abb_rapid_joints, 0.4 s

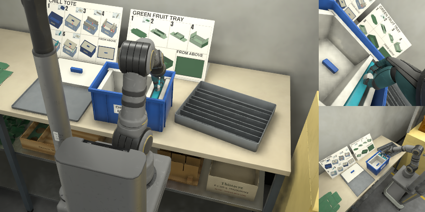R joints 10 4 15 124 -14 18 16, 474 37 1014, -4 -2 -100, 100 1 -4, 13, tips 15 29 105, 20 55 104, 3 54 103. Torso joints 593. Base. Camera -670 -269 1885, 75 19 -63, 27 -96 2
MoveAbsJ [10.0,4.1,15.2,124.4,-14.2,17.6,15.8], vmax, fine, tool0;
g_MoveTo 12.6;
Set_thumb [15.4,29.0,104.9];
Set_index [19.7,54.9,104.3];
Set_middle [3.0,53.5,102.9];
Set_torso [592.8];
Set_base [0.0,0.0,0.0];

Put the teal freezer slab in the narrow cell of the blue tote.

MoveAbsJ [8.6,6.2,13.8,125.9,-19.2,14.1,20.6], vmax, fine, tool0;
g_MoveTo 0.2;
Set_thumb [16.6,55.3,93.0];
Set_index [17.6,40.1,98.6];
Set_middle [3.7,41.0,96.4];
